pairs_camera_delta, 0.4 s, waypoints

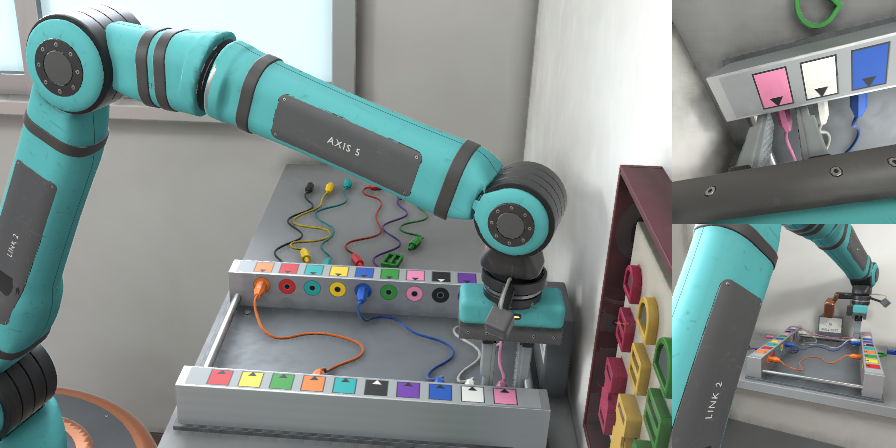R 193 186 1044, -1 91 42, -99 -5 10, 24. Camera 651, 0 -91 -41

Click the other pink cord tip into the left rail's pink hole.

position x=+3 y=-43 z=+4 rotation rx=-0.4 ry=+0.2 rz=-0.4 grip=+3
